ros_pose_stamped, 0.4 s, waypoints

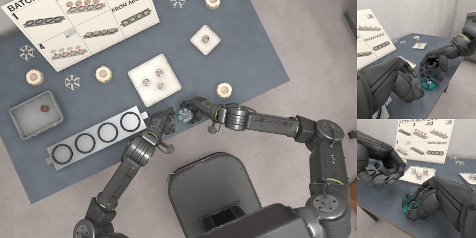R 466 -6 36, -7 64 -76, 99 11 0, 33, tips 12 7 105, 13 69 105, 6 38 53, -9 36 47, -18 35 43. L 456 45 79, -20 -46 -87, -92 40 0, 7, tips 15 -25 90, 15 -53 92, 5 -36 63, -8 -34 56, -18 -33 50. Base. Camera 411 63 1149, 4 -3 -100, -39 -92 1
right_pose: {position: {x: 0.4664, y: -0.0059, z: 0.0356}, orientation: {x: -0.626, y: -0.699, z: -0.230, w: 0.257}}
right_gripper: {position: 0.0333}
right_thumb: {thumb_x: 0.0124, thumb_y: 0.0072, thumb_z: 0.1047}
right_index: {index_x: 0.0130, index_y: 0.0686, index_z: 0.1054}
right_middle: {middle_x: 0.0055, middle_y: 0.0377, middle_z: 0.0527}
right_ring: {ring_x: -0.0089, ring_y: 0.0362, ring_z: 0.0470}
right_little: {little_x: -0.0185, little_y: 0.0348, little_z: 0.0425}
left_pose: {position: {x: 0.4562, y: 0.0447, z: 0.0792}, orientation: {x: 0.531, y: -0.806, z: 0.141, w: 0.218}}
left_gripper: {position: 0.0069}
left_thumb: {thumb_x: 0.0147, thumb_y: -0.0254, thumb_z: 0.0902}
left_index: {index_x: 0.0147, index_y: -0.0534, index_z: 0.0917}
left_middle: {middle_x: 0.0054, middle_y: -0.0363, middle_z: 0.0628}
left_ring: {ring_x: -0.0081, ring_y: -0.0341, ring_z: 0.0558}
left_little: {little_x: -0.0176, little_y: -0.0331, little_z: 0.0497}
base: {forward: 0.0000, left: 0.0000, turn_left: 0.000}

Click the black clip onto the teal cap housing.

right_pose: {position: {x: 0.4664, y: -0.0048, z: 0.0281}, orientation: {x: -0.627, y: -0.694, z: -0.237, w: 0.263}}
right_gripper: {position: 0.0184}
right_thumb: {thumb_x: 0.0136, thumb_y: 0.0193, thumb_z: 0.1042}
right_index: {index_x: 0.0138, index_y: 0.0559, index_z: 0.1036}
right_middle: {middle_x: 0.0055, middle_y: 0.0377, middle_z: 0.0526}
right_ring: {ring_x: -0.0091, ring_y: 0.0364, ring_z: 0.0469}
right_little: {little_x: -0.0181, little_y: 0.0348, little_z: 0.0425}
left_pose: {position: {x: 0.4562, y: 0.0446, z: 0.0791}, orientation: {x: 0.531, y: -0.806, z: 0.141, w: 0.218}}
left_gripper: {position: 0.0072}
left_thumb: {thumb_x: 0.0147, thumb_y: -0.0251, thumb_z: 0.0903}
left_index: {index_x: 0.0144, index_y: -0.0535, index_z: 0.0917}
left_middle: {middle_x: 0.0054, middle_y: -0.0364, middle_z: 0.0631}
left_ring: {ring_x: -0.0090, ring_y: -0.0341, ring_z: 0.0554}
left_little: {little_x: -0.0173, little_y: -0.0331, little_z: 0.0497}
base: {forward: -0.0001, left: 0.0000, turn_left: 0.000}
